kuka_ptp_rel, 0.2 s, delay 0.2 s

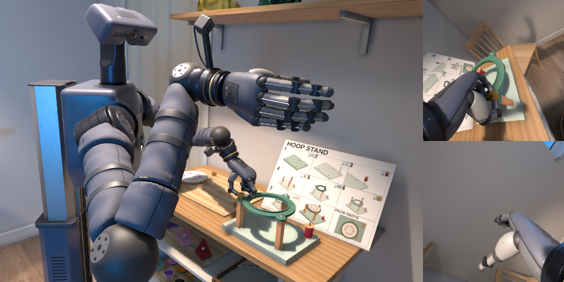R joints 33 66 15 142 14 -108 136, 427 -469 555, 99 -13 0, -13 -99 -7, 96, tips 15 -12 123, 21 106 124, 4 106 125, -13 107 122, -28 104 102. L joints 51 38 -65 124 41 -77 39, 449 50 131, -1 1 -100, -80 60 1, 10, tips 18 -28 106, 18 -64 107, 7 -43 72, -10 -40 63, -21 -39 58. Torso joints 717. Base. Camera 227 -932 600, 11 96 -26, 99 -10 4

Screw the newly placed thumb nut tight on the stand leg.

R: PTP_REL {A1 0.10, A2 0.03, A3 -0.14, A4 -0.01, A5 -0.01, A6 -0.03, A7 0.05}
L: PTP_REL {A1 3.27, A2 -1.43, A3 -1.05, A4 -8.09, A5 18.57, A6 0.05, A7 -29.29}
L: GRIP(0.0)
L: SET_middle({middle_x 0.0, middle_y -0.1, middle_z -1.9})
L: SET_ring({ring_x 0.0, ring_y 0.0, ring_z -1.6})
L: SET_little({little_x -0.9, little_y -0.5, little_z 0.2})
